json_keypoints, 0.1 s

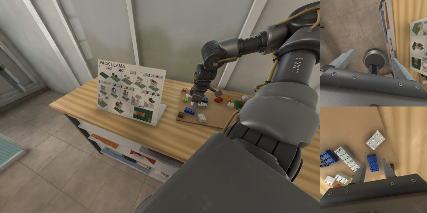R 334 -489 72, 0 -1 -100, -40 92 -1, 45. L 608 169 303, 0 0 -100, 0 -100 0, 110. Base. Head -39 43. Camera 114 -53 488, 57 -46 -68, -63 -78 0
{"right": {"points": [333.6, -487.6, 191.7, 347.0, -518.5, 72.1, 321.2, -459.4, 71.3]}, "left": {"points": [607.9, 168.6, 422.6, 608.4, 103.6, 302.6, 608.4, 233.6, 302.6]}, "base": [0.0, 0.0, 0.000], "head": [-0.683, 0.750]}

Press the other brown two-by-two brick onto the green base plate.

{"right": {"points": [358.3, -442.1, 190.5, 370.9, -471.8, 70.5, 346.1, -412.2, 70.5]}, "left": {"points": [608.0, 169.1, 422.3, 608.4, 104.0, 302.4, 608.4, 234.0, 302.2]}, "head": [-0.680, 0.750]}
